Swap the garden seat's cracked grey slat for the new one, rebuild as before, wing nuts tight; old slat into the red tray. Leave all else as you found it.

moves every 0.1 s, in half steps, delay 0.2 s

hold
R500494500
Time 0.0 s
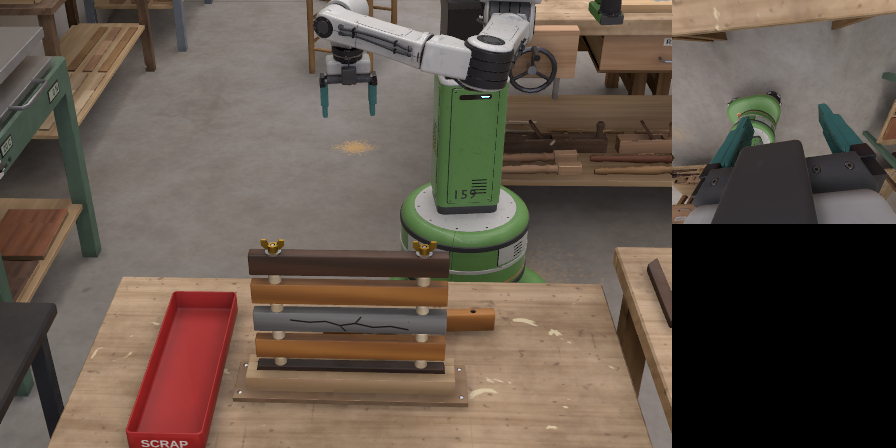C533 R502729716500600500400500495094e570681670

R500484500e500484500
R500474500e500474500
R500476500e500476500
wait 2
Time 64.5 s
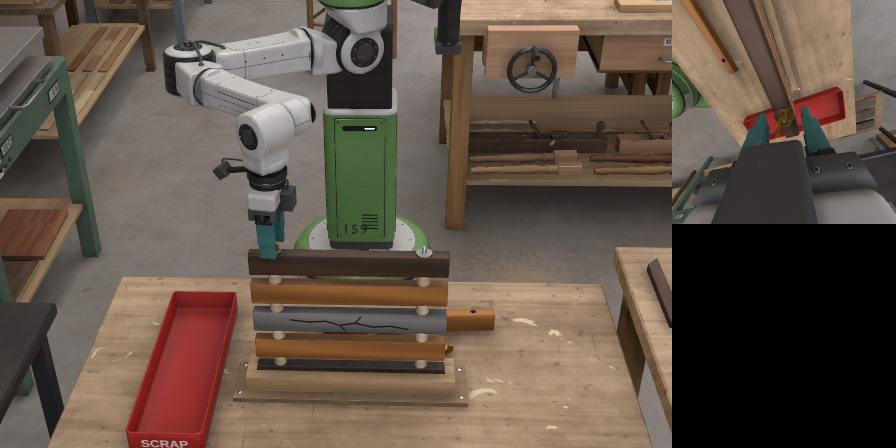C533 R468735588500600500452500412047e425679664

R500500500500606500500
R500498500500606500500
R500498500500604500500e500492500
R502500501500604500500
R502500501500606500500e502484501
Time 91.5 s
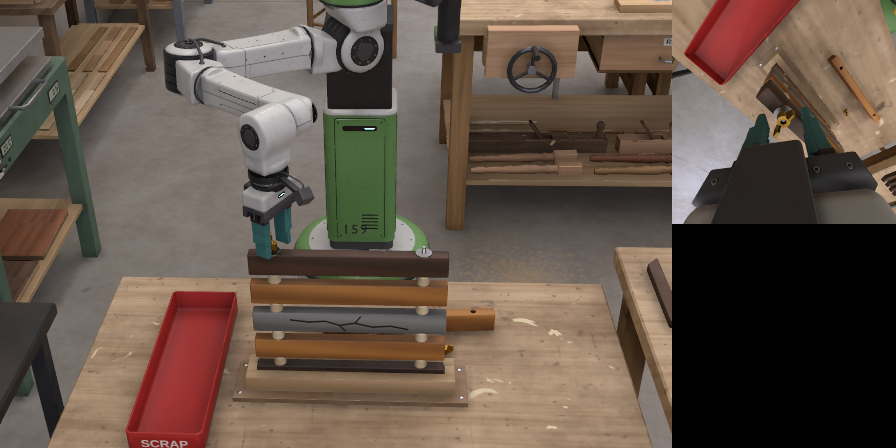C533 R468734588499600500555500583047e427669663

R498498499500500500460
R500498500500500500465
R499500502500500500500
hold
hold
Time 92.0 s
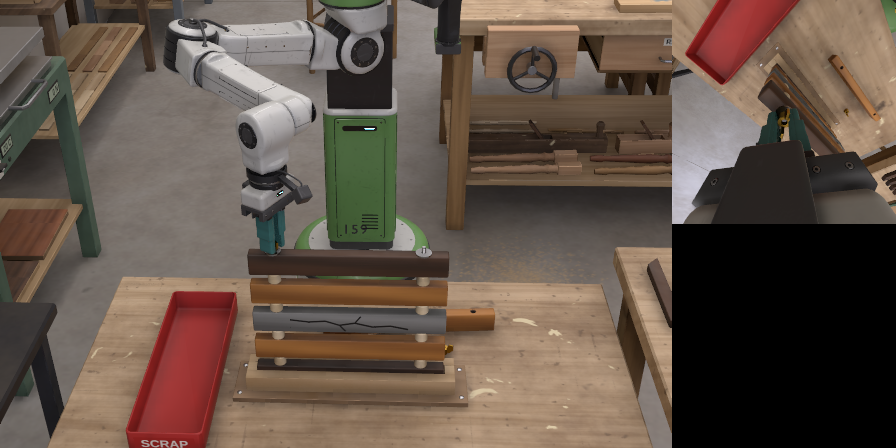C533 R468734588500600500555500583016e427668664

hold
R500500500500458500500
R500500500500414500500
R500500500500398500500e498512499
R500500500500398500500
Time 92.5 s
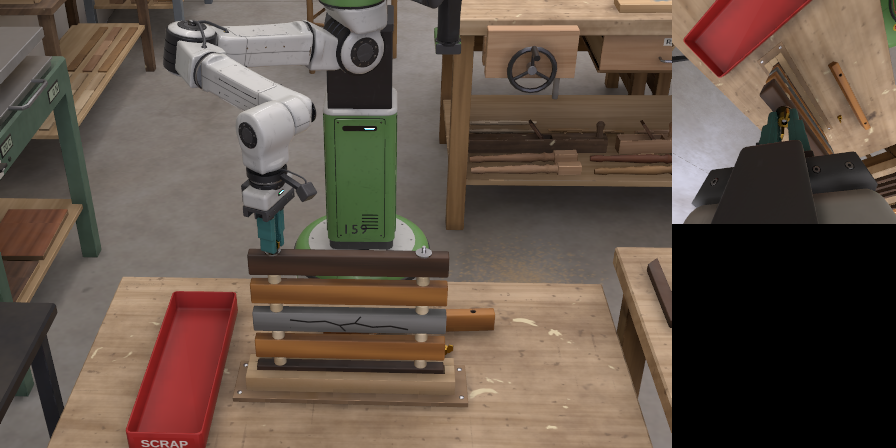C533 R468734588500600500518500598016e426670664

R500500500500398500500
R500500500499398502500e498512499
R500500500499398502500
R500500500500398500500
R500500500500398500500e499512497
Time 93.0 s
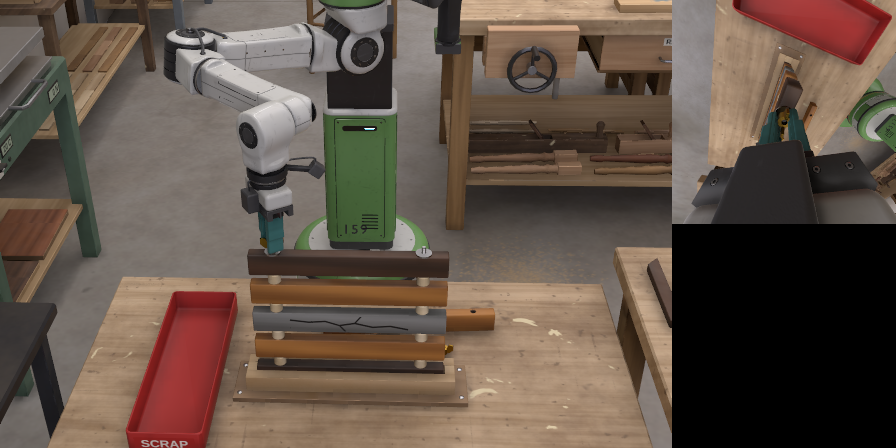C533 R468734588500600500430500571016e426673664

R500500500500398500500
R500500500500398500500e499504502
R500500500500398500500
R500500500500398500500
R500500500500396500500e498512499
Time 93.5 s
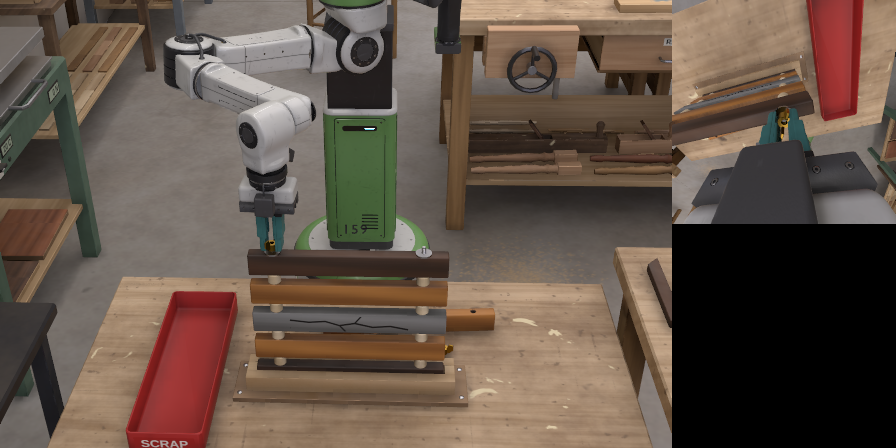C533 R467734588500600500401500484016e426676664

R502500501500396500500
R502500501500398500500e500504500
R502500501500398500500
R502500501500398500500
R502500501500398500500e500504500
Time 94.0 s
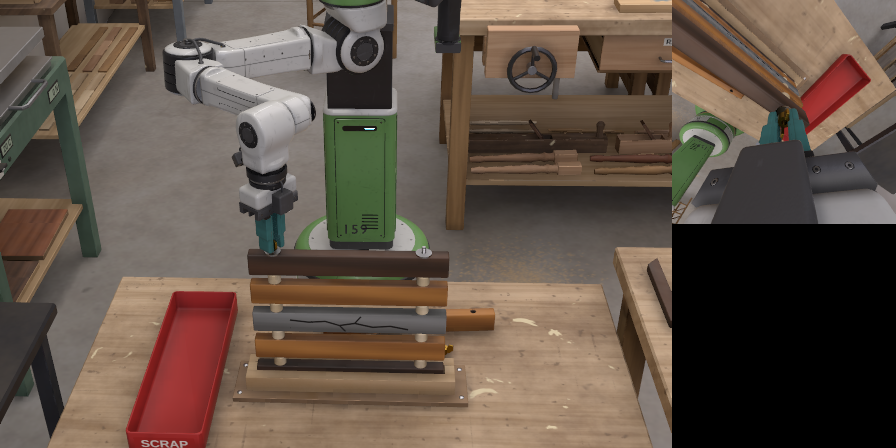C533 R467733588500600500457500410016e425679664

R500500500500398500500
R500500500500398500500
R500500500500404500500e500504500
R502498501500440500500
R502498501500478500500
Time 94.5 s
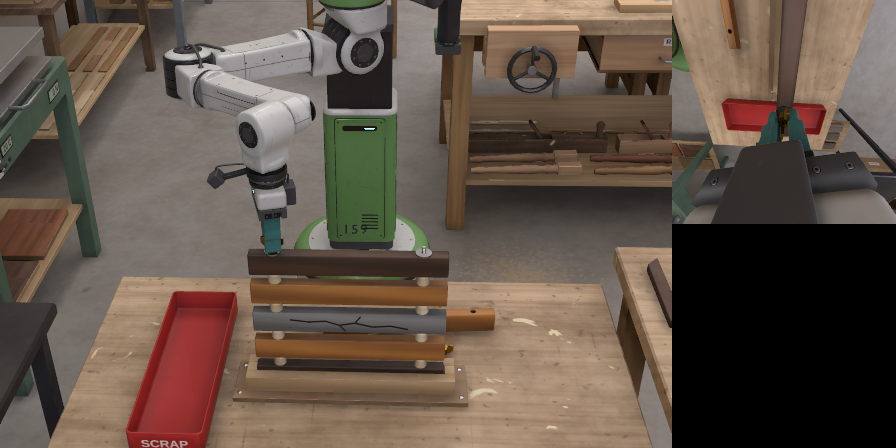C533 R467733588500600500544500410016e425681663

hold
hold
R500496500
R500494500
R502494501
hold
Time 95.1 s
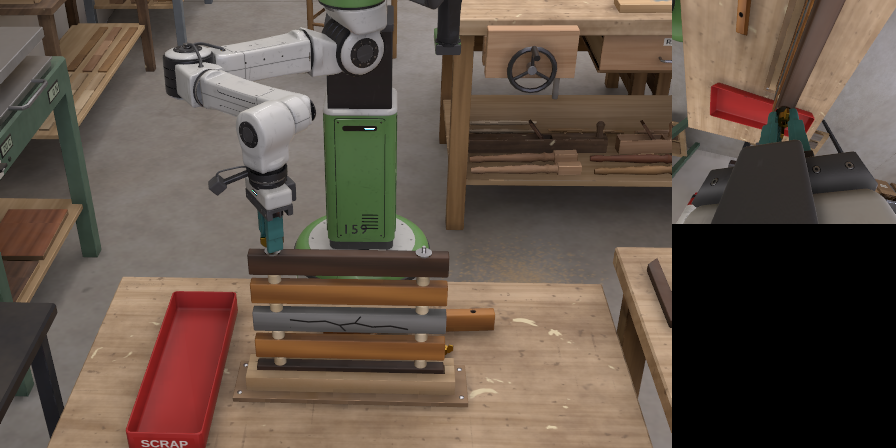C533 R467733588500600500547500412016e425680663

hold
hold
hold
R500482500
R500466504
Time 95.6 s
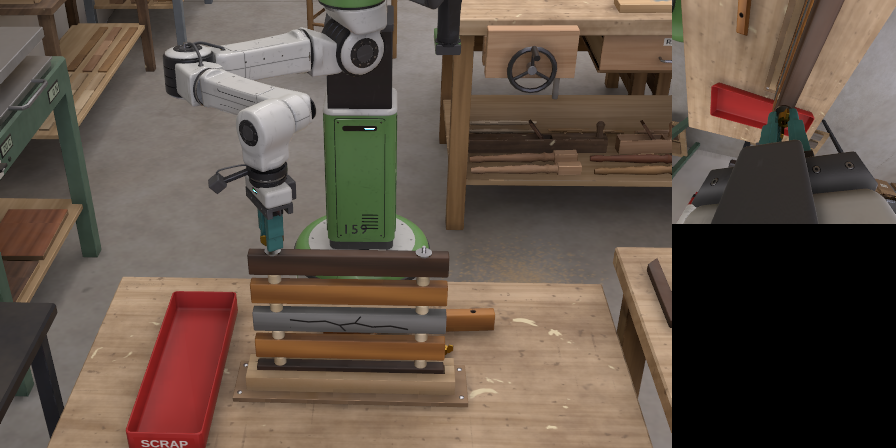C533 R468733588500600500547500412016e425680663

R500456521500502500500
R498456540500506500500
R497470565501510498500
R497494586501514498500e469488567
R494520591502516501500e467502573
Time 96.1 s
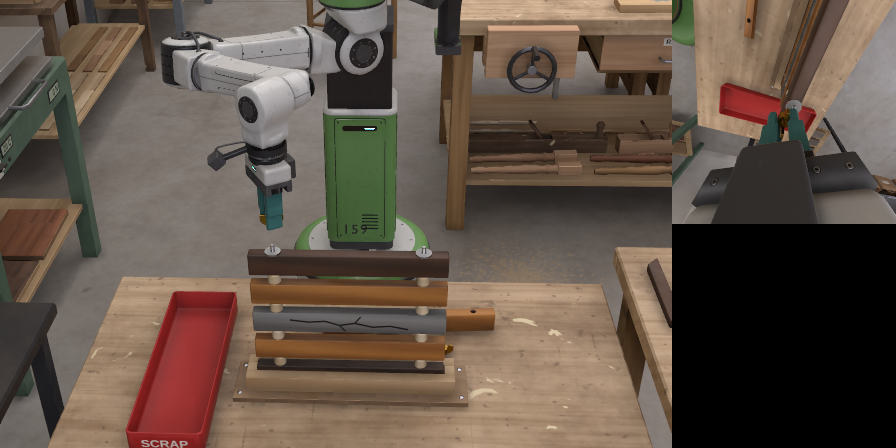C533 R467723597500600499544499410016e422676670

R489542584502516501500e470524568
R488568562501518498500e477542556
R487586539501518498500e484552539
R487598518500516500500
R485600505500516500500
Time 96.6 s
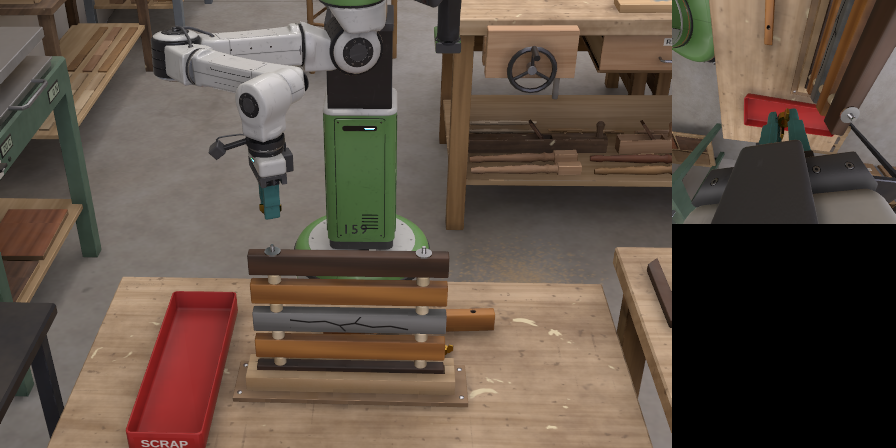C533 R465737615501600500529500404016e415683686

R486604501500518500500e500562512
R485602498499518502500e502556508
R485600498499518502500
R485600498500518500500
R484600500500518500500
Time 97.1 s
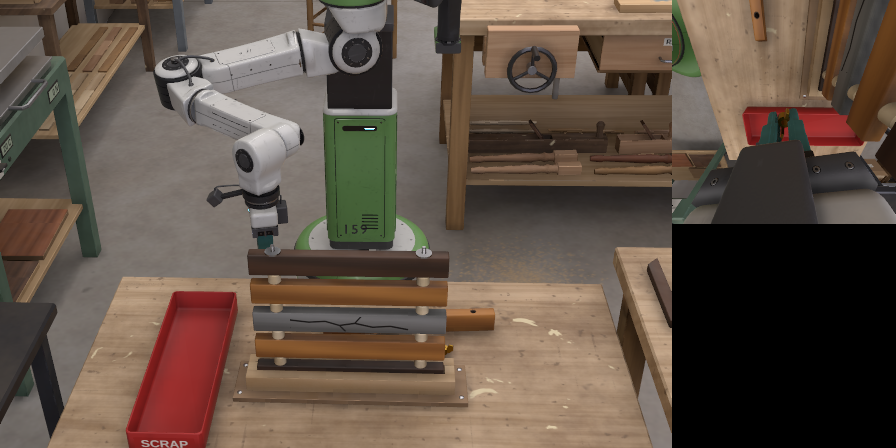C533 R461765616500600500513500401016e416700689

R487602499500516500500
R488602500499516502500
R488602500499516502500e518556505
R493600501e519552504
R497594498e519548499
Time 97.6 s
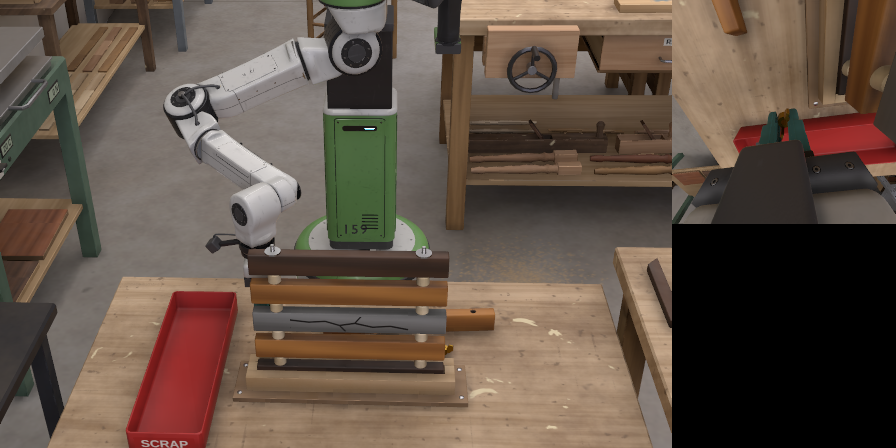C533 R456796616500600500496500400016e420717691

R498578499e517540498
R500558500e514530499
R502536501e509518500
R500520500
R500508500500502500500
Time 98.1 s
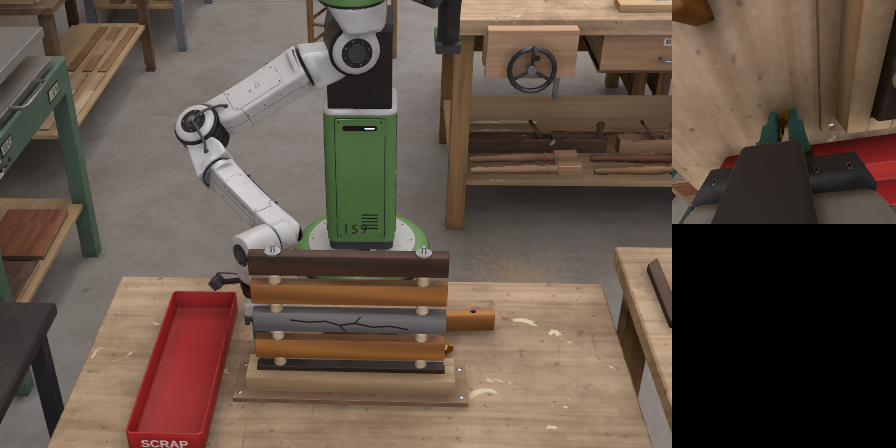C533 R456813616500600500496500400016e424727690

hold
hold
R500500500500500500531
hold
hold
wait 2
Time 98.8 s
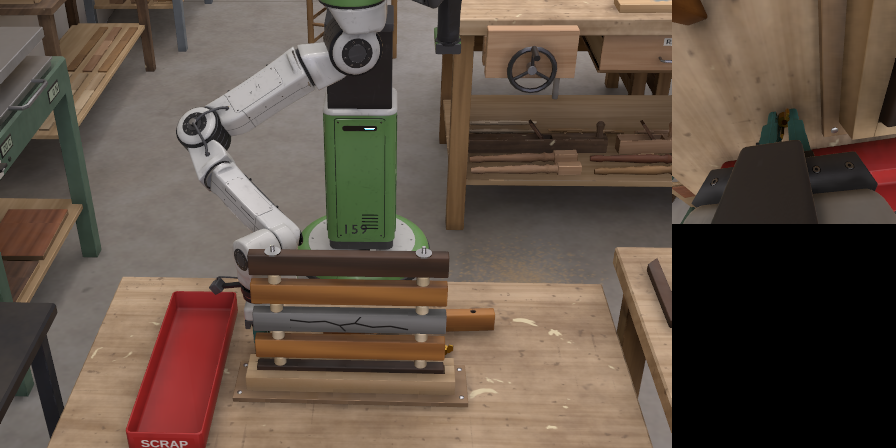C533 R456813616500600500495500400021e424727690

hold
hold
hold
hold
hold
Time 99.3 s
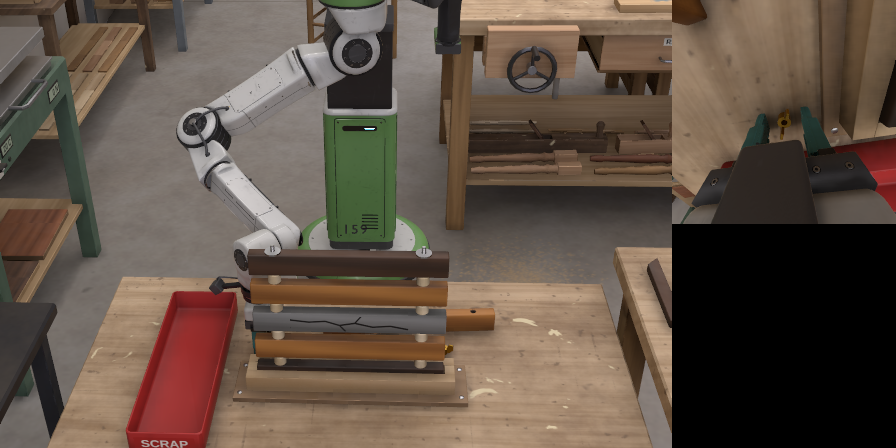C533 R456813616500600500495500400047e424727690

R500482500
R500462500
R500436500
R502416501
R504404500
R509398500501500498496
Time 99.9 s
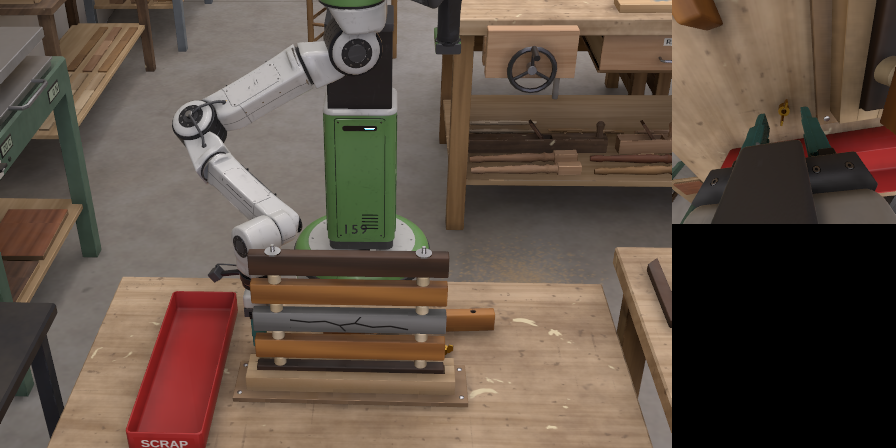C533 R456801615500600500495500400047e421721691

R512396502e481442496
R515396502
R518398501
R515398502
R515398502
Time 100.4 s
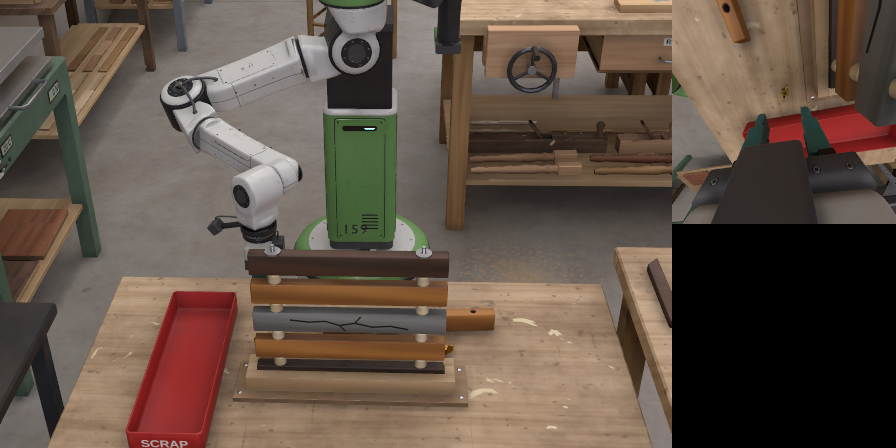C533 R460770616500600500495500400043e417707690

R515398502e494438487
R516398500e495436488
R515398497500500500500e498436483
R516404484e503438474
R515412465
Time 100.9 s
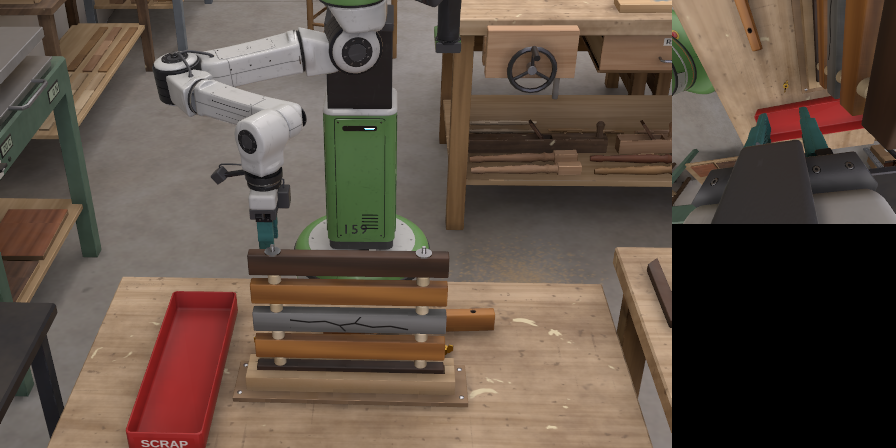C533 R464742616500600500495500400043e415690687

R512428438
R511456421
R508476410
R504490412e533488434
R501498434
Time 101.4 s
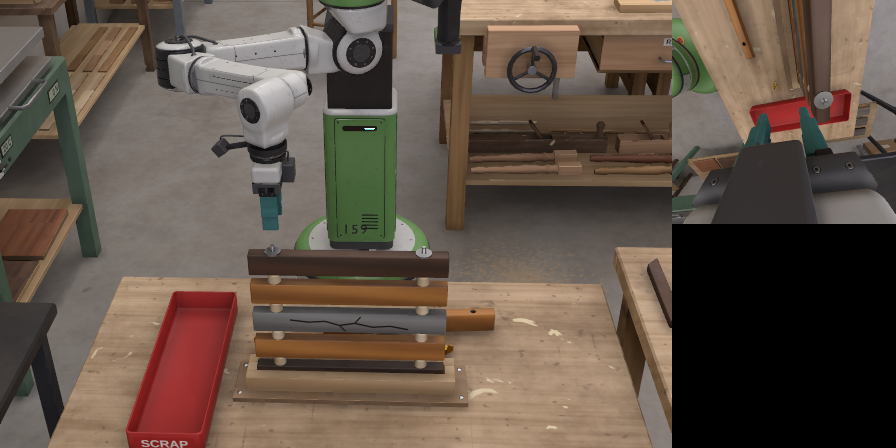C533 R467729599500600500495500400043e421681671

R500500459
R500500479
R499500493
hold
hold
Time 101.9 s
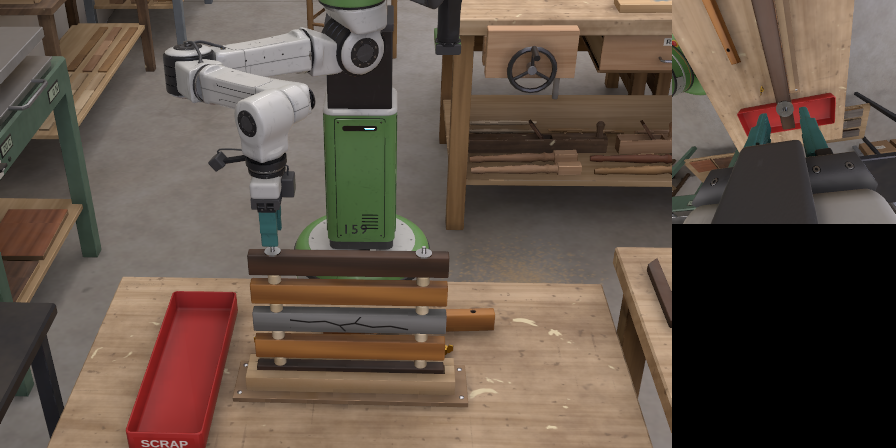C533 R468728588500600500495500400043e426679663

hold
hold
hold
R500502500
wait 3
R499508502
R499520502
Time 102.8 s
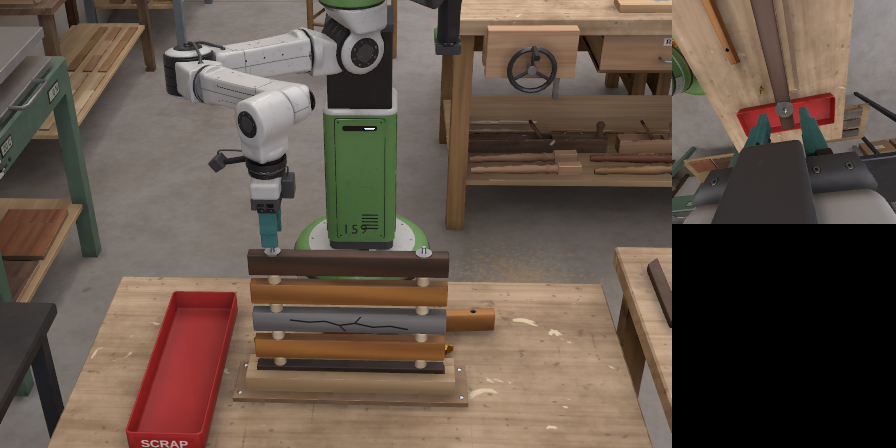C533 R468729588500600500495500400043e426680663

R500528500
R500530500500498500500
R500526500
R500516500
R500506500
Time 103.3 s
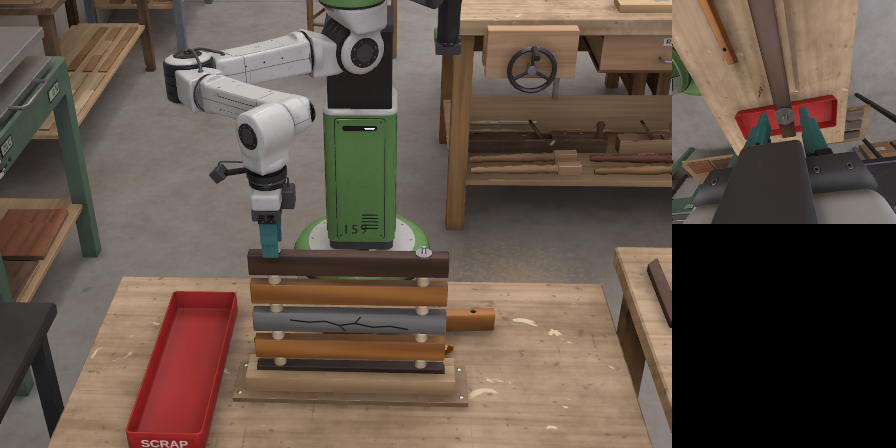C533 R468735588500600500496500400043e425684663

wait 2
R500500500500500500460
R500500500500500500460
R500500500500500500460
hold
R500500500500500500463
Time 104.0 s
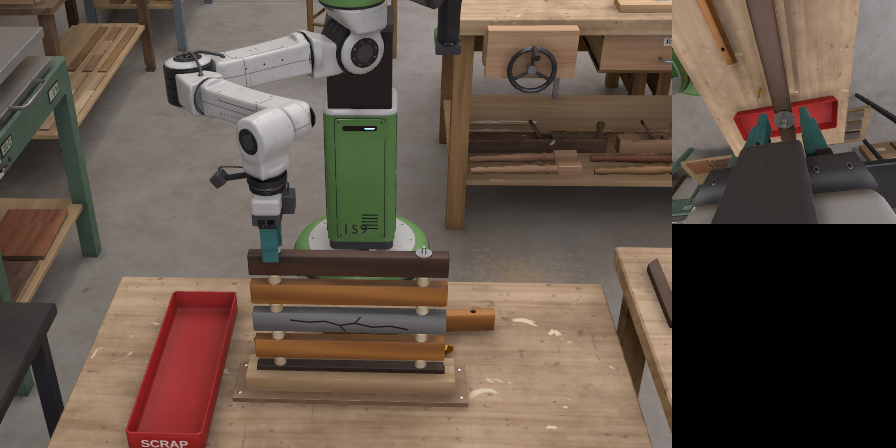C533 R467736588500600500496500400037e425685663

hold
hold
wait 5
R501482503
R501464503
R500448512e498462508
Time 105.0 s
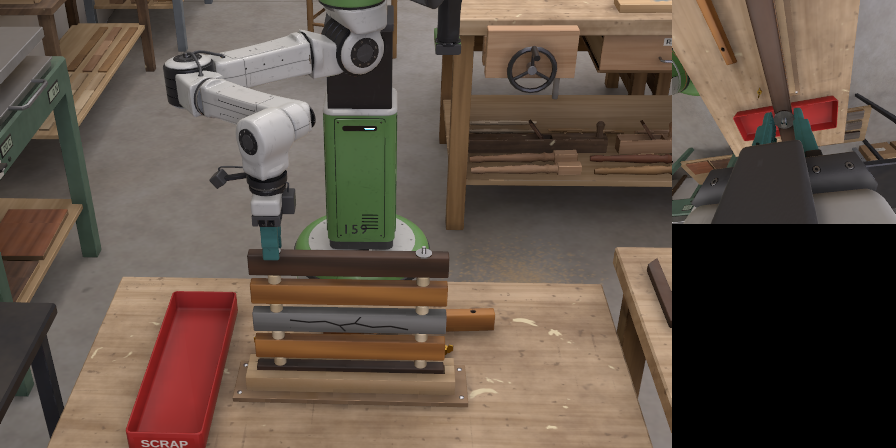C533 R468734589500600500496500400028e425684663

R501442526e492458518
R503456552
R505480576
R506510591
R504530590e470516568
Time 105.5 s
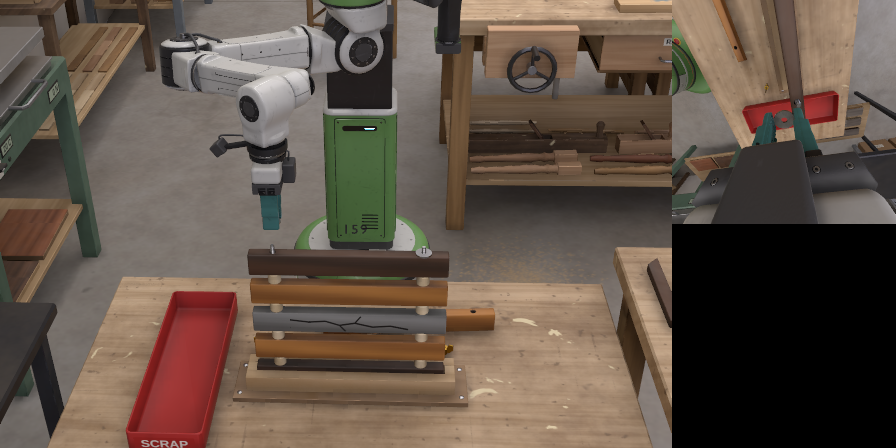C533 R468724602500600499496499400028e422677671

R504558574
R503580552
R502596524
R502604508
R500604500e503562506
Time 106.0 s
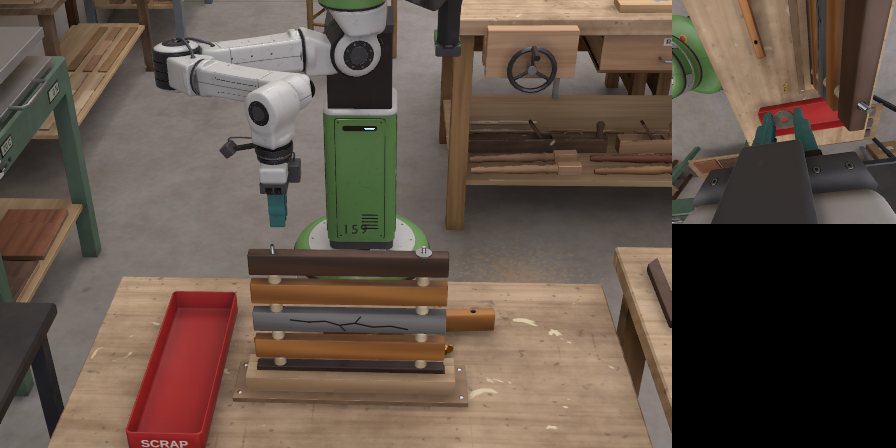C533 R469741616500600500496500400028e416689684

R498604499e506558506
R501606498e509562505
R501606498e511566504
R499602497e512558502
R499604497e514556503
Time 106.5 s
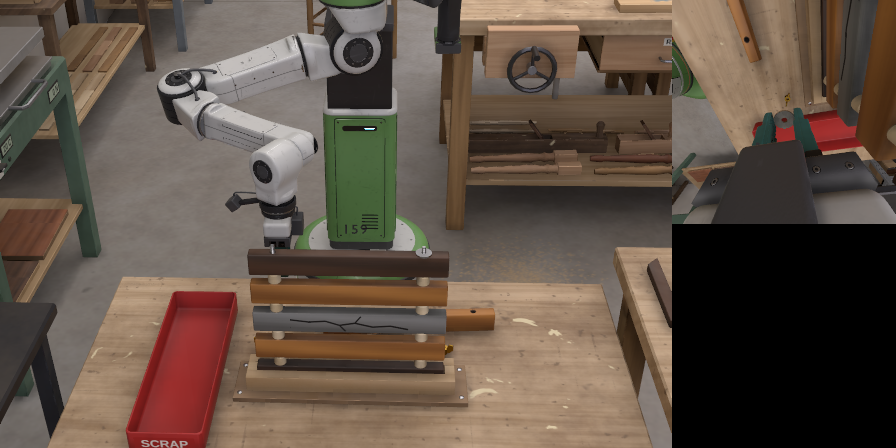C533 R469770615500600500496500400028e418706685

R501604498e517558503
R501604498e519556504
R500604500e521554503
R500598500
R500580500
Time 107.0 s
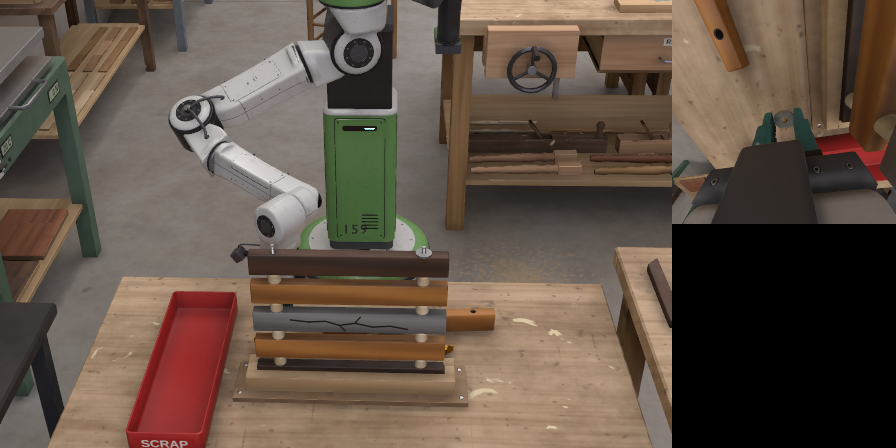C533 R469802615500600500496500400028e423721685

R500560500
R500538500
R500522500
hold
hold
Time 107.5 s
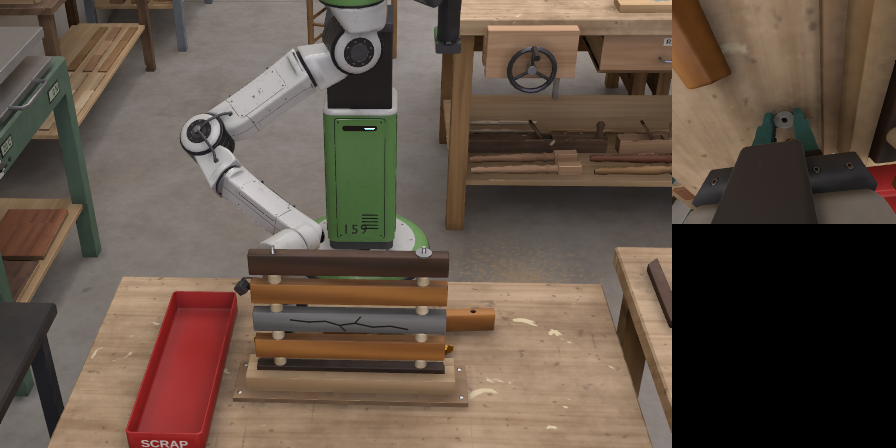C533 R469814615500600500496500400028e427729685

hold
R500500500500500500515
hold
hold
hold
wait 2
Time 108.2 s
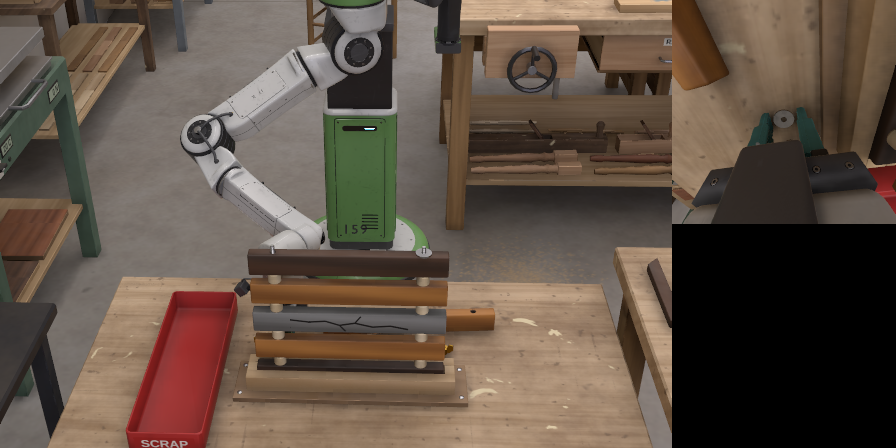C533 R469814615500600500496500400042e427729685

R499500502
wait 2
R500484500
R500464500
R503436499
R507416499
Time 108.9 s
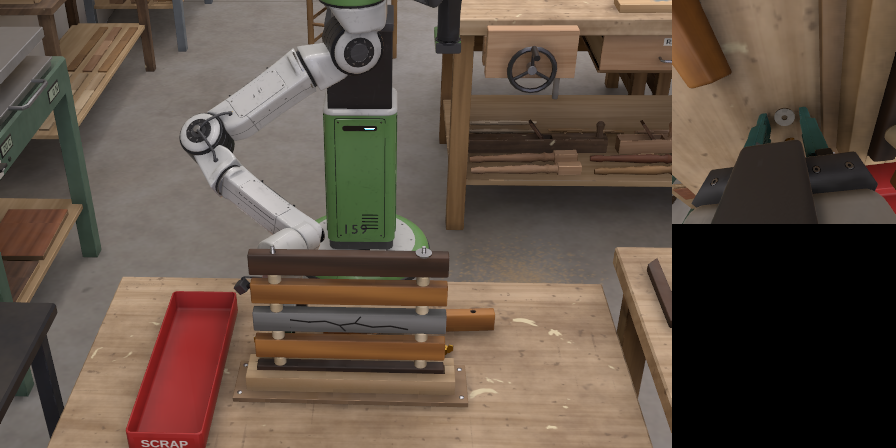C533 R469809615500600500496500400043e426727685

R522408498
R539408499e490460478
R554412498e495462468
R561416498e502468460
R565418498e507472456
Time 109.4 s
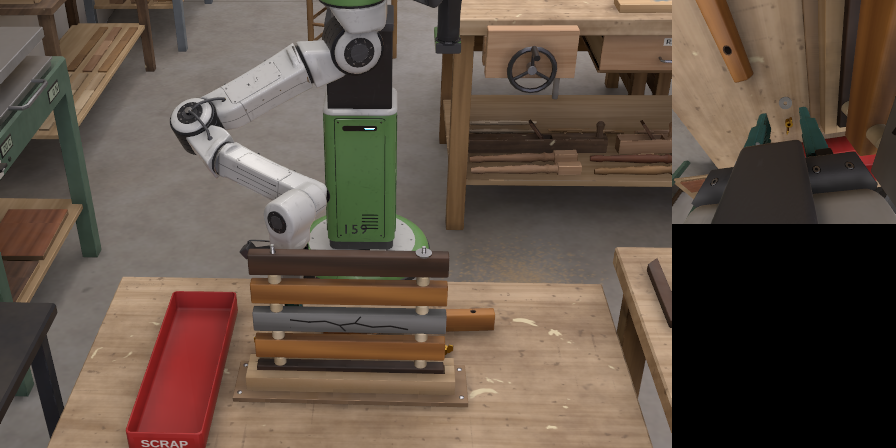C533 R478784615500600500496500400043e423717681

R564420500e512470451
R564420500e514466448
R565418498
R565418498
R564420497
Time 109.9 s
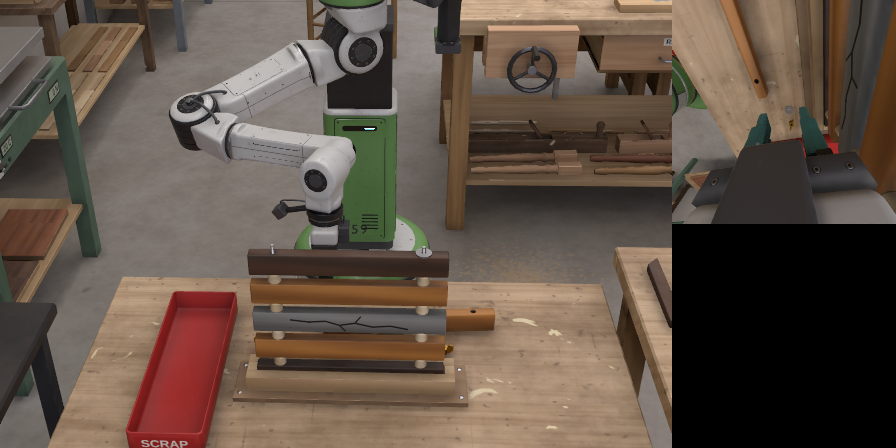C533 R494764614500600500496500400043e426708667

R564420497
R564420497
R565420495e533424443
R566422489e540406442
R567430471e553424440
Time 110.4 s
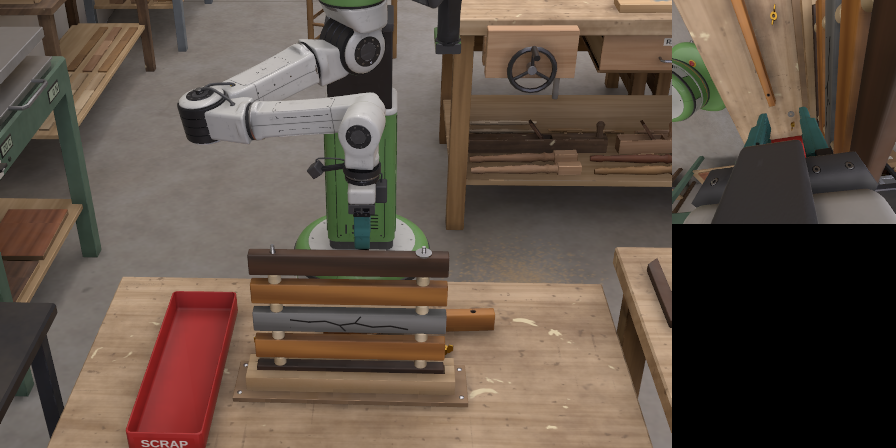C533 R512743614500600500496500400043e435694651

R566442453
R559458432
R553476420
R544488415
R537496420e558492464
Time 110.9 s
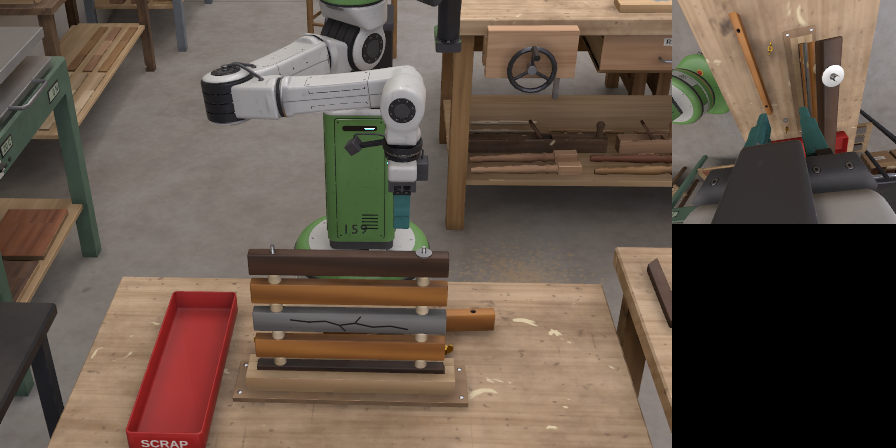C533 R529729599500600501496501400043e451681636

R524500438e542494475
R517500459e527498485
R506500481
hold
hold
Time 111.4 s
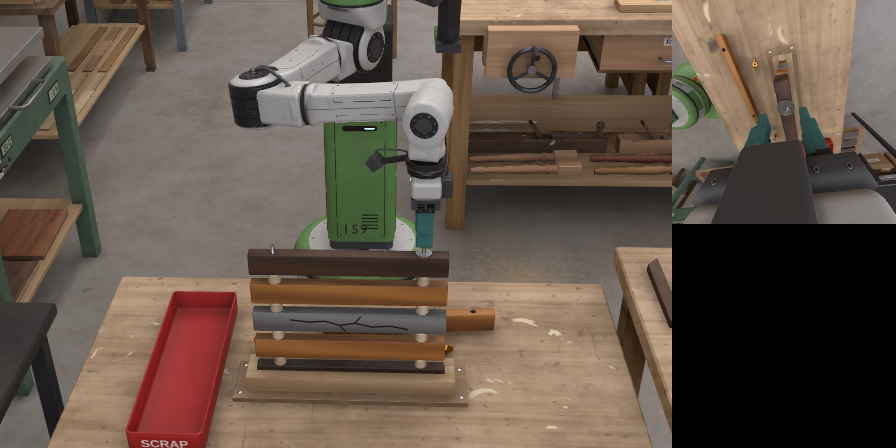C533 R535728585500600500496500400043e462680629

R500500500
R500502500
R500510500
R499520502
R500528500
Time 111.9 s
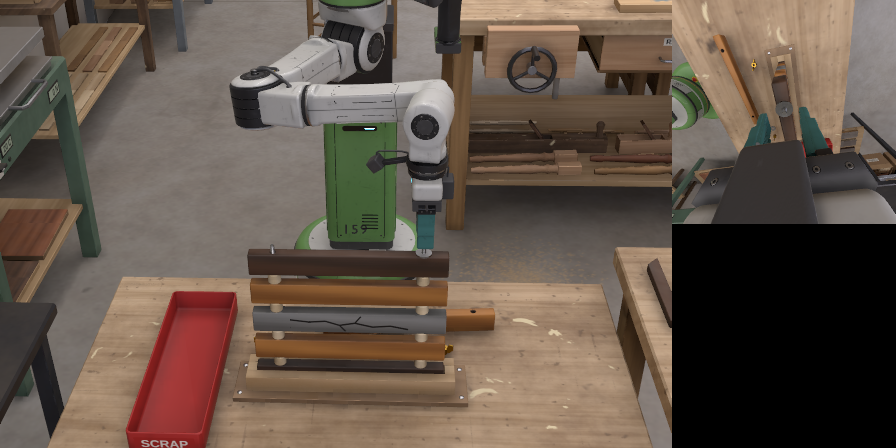C533 R535730585500600500496500400043e462681629

R500532500
R500526500
R500516500
R499508502
hold
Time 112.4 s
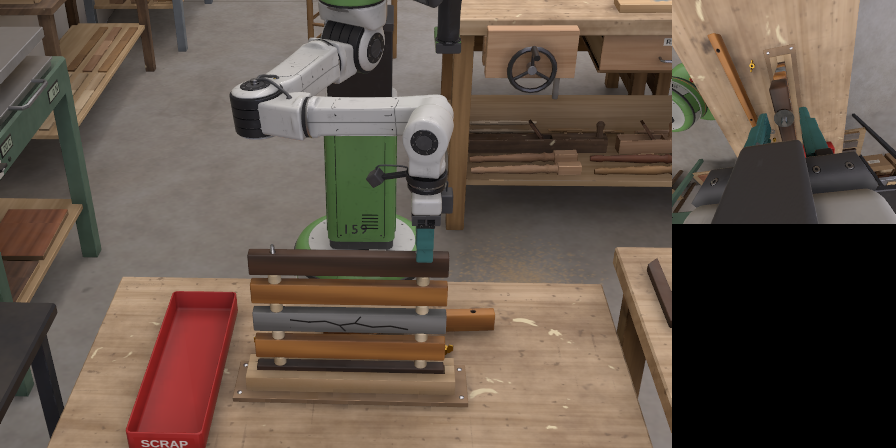C533 R535736585500600500496500400043e462685629

hold
R500498500498500499460
R500498500498500499460
R500498500500500500460
hold
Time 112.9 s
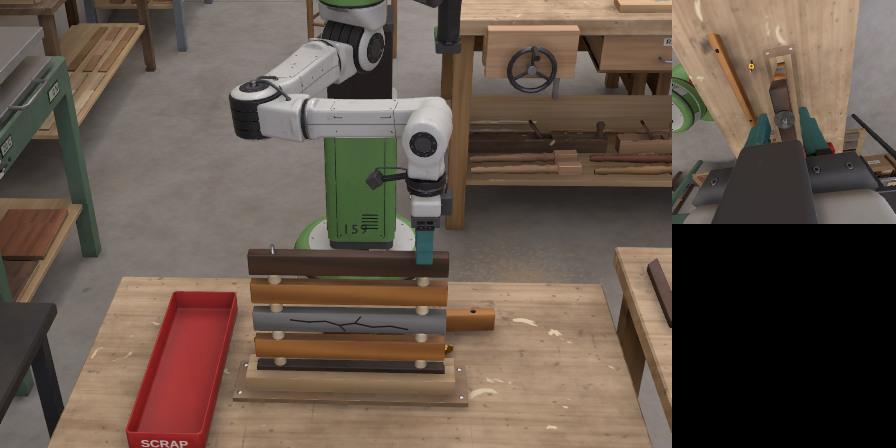C533 R535736585501600499496499400043e461686630

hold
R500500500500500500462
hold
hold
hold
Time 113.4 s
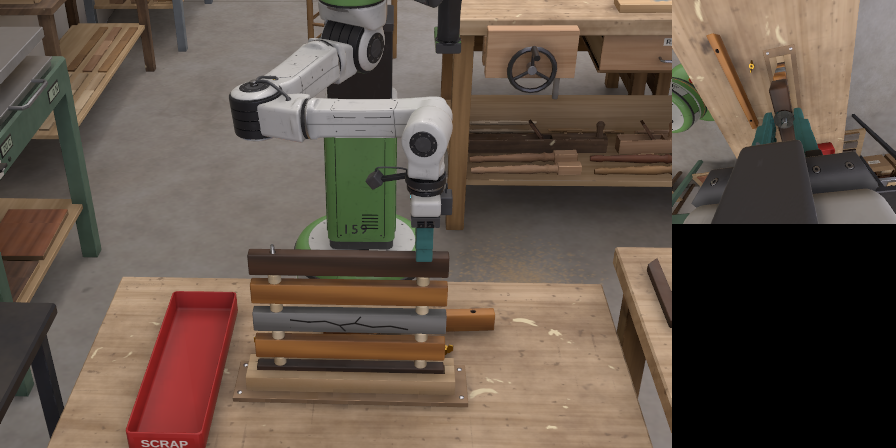C533 R535736585500600500496500400028e461686630

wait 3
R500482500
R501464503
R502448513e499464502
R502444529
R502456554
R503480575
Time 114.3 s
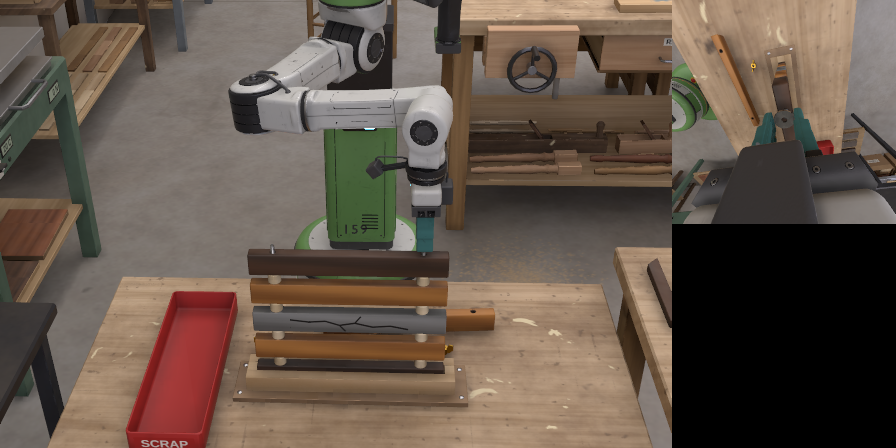C533 R535727588500600499496499400029e461679630

R505508588e472500516
R504532590e472510516
R502560573
R502582549
R503594527
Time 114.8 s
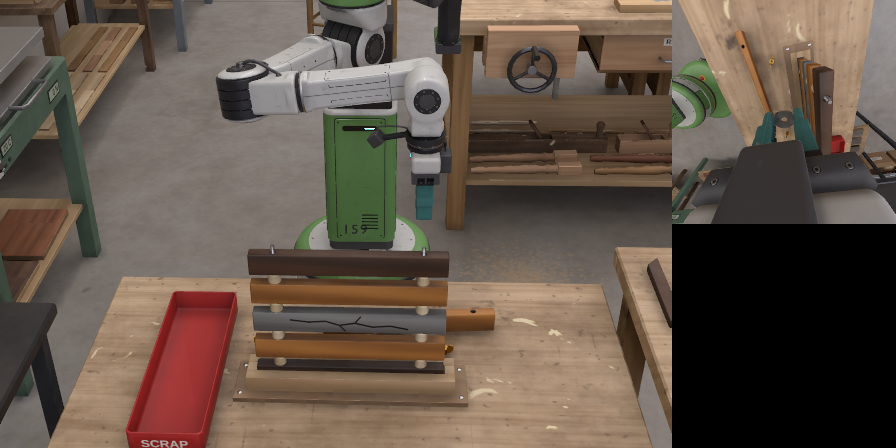C533 R536731609500600499496499400028e454681634

R501600510
R500604500e499562506
R499606497e501558507
R498606499e505558507
R498604499
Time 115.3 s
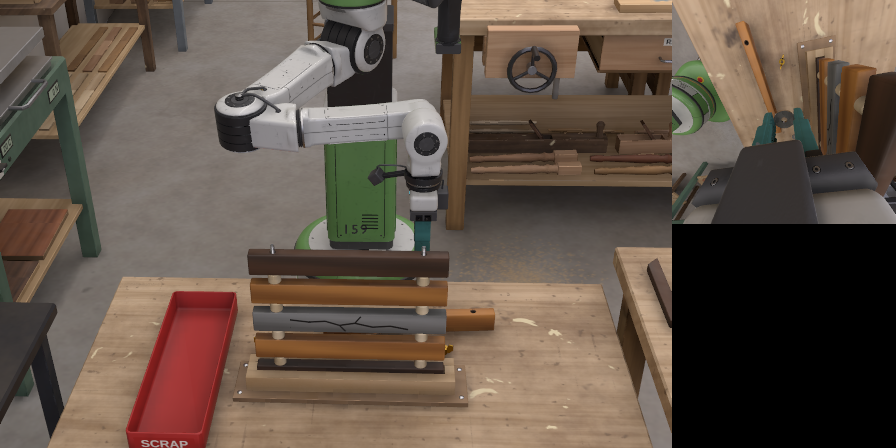C533 R536759612500600500496500400028e453698636

R499602497
R499604497
R501604498
R500604500e515550511
R500604500
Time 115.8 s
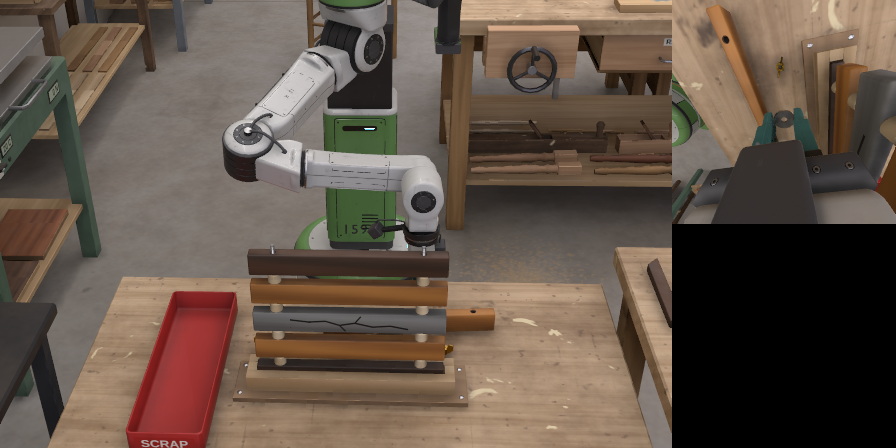C533 R536788612500600500496500400028e455715639

R500598500
R500580500
R500560500
R500538500
R502520501
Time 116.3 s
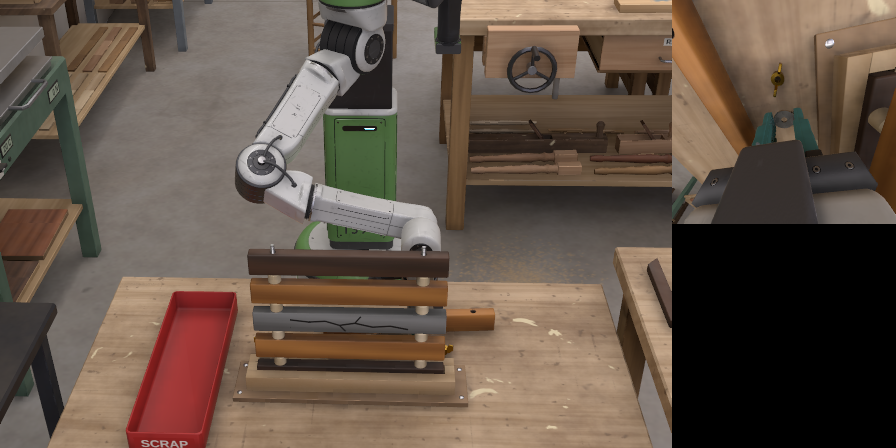C533 R536811612500600500496500400028e460727642

R500508500
hold
hold
R500502500
R500500500500500500515
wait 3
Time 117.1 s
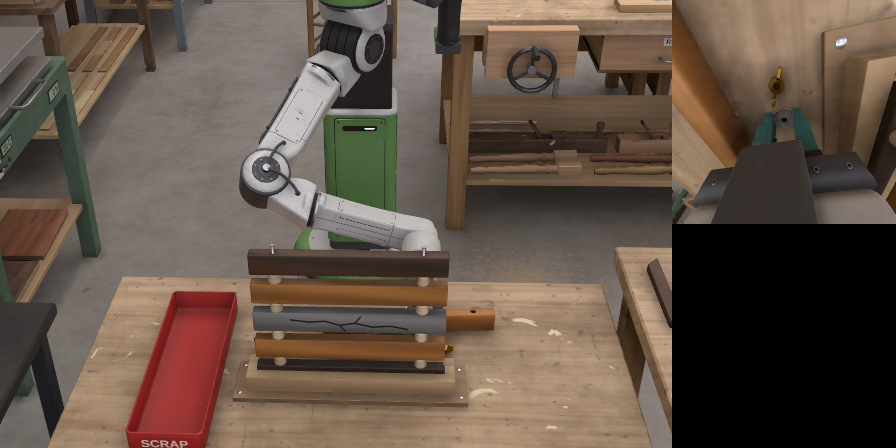C533 R536814612500600500496500400028e460729642

hold
hold
hold
hold
R499482502
R499460502
